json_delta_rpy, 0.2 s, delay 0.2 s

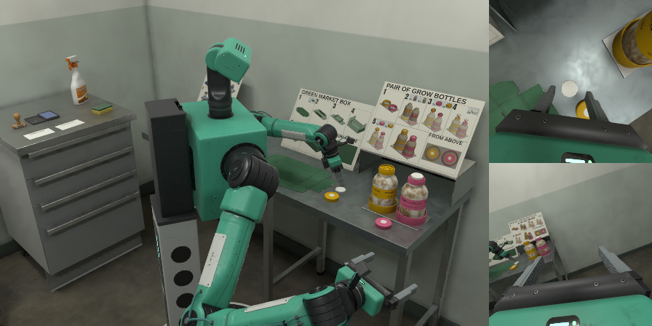R 273 -616 266, 94 32 -7, 31 -94 -12, 110. L 579 165 57, 32 -9 -94, -26 -97 0, 60. Base. Camera -286 -1327 968, 27 86 -44, 95 -31 -2

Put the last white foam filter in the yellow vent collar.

{"left": {"position": {"x": 3.9, "y": -1.1, "z": -14.2}}}
